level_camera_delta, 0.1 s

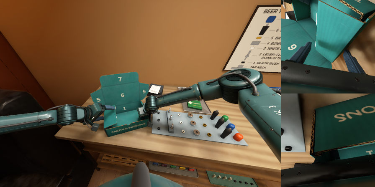R 26 491 427, -14 89 44, -95 0 -30, 9. L -195 415 372, 41 65 64, -71 66 -22, 85. Base. Camera 512, 0 59 81, 100 0 0

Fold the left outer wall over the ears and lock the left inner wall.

R501506501503500502499 L499509501500500498479 B500500500
